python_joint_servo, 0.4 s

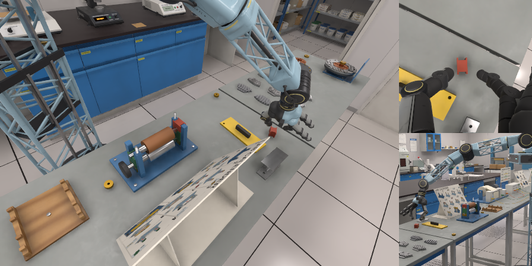R joints 14 97 40 44 -22 37 8, 961 118 80, 18 41 -89, 97 -21 10, 46, tips 0 -36 176, 30 124 157, 0 34 178, -30 125 157. Torso joints 884. Camera 700 -562 626, -8 70 -71, 97 20 9
arm.servo_j([0.247, 1.691, 0.697, 0.768, -0.382, 0.650, 0.138])
arm.gripper.move(0.046)
arm.move_thumb(0.000, -0.036, 0.176)
arm.move_index(0.030, 0.124, 0.157)
arm.move_middle(0.000, 0.034, 0.178)
arm.move_ring(-0.030, 0.125, 0.157)
torso.move(0.884)

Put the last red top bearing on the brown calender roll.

arm.servo_j([0.229, 1.752, 0.706, 0.699, -0.378, 0.649, 0.096])
arm.gripper.move(0.033)
arm.move_thumb(0.000, -0.032, 0.176)
arm.move_index(0.030, 0.125, 0.157)
arm.move_middle(0.000, 0.030, 0.178)
